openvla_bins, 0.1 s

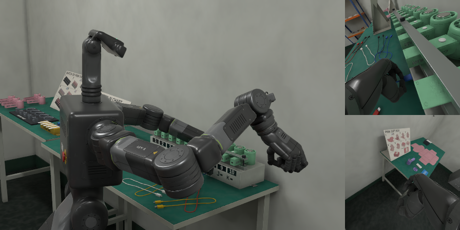R 316 155 1244, 4 86 52, 86 23 -45, 14, tips 17 27 106, 17 67 108, 6 44 75, -10 40 66, -22 39 60. L 157 271 2017, 23 86 46, 69 19 -70, 0, tips 16 -39 106, 19 -52 108, 7 -45 63, -10 -42 56, -22 -42 51. Base. Camera 776, 1 -97 -25

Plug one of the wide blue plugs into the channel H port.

129 128 129 128 128 128 37 128 128 128 128 128 128 128 128 128 128 128 128 128 128 128 128 128 127 128 128 128 0 126 138 133 126 115 134 128 128 130 128 129 130 128 128 130 128 128 128
